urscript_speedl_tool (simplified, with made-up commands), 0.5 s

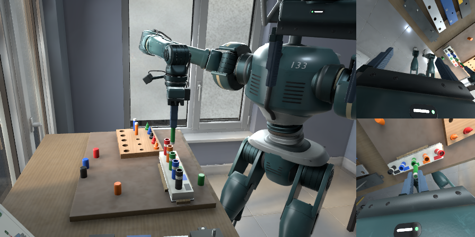R -2 299 801, -1 100 0, -8 0 100, 13. L 206 85 417, 0 100 0, -71 0 70, 110. Base. Camera 509, 1 34 94, 100 -4 0

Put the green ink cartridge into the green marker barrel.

right: speedl(in_tool([-0.005, -0.011, 0.026, 0.00, -0.01, 0.00]), a=5)
right: rq_move(235)
left: speedl(in_tool([0.000, 0.000, 0.000, 0.00, 0.00, 0.00]), a=5)
left: rq_move(0)
set_base([0.000, 0.000, 0.000])
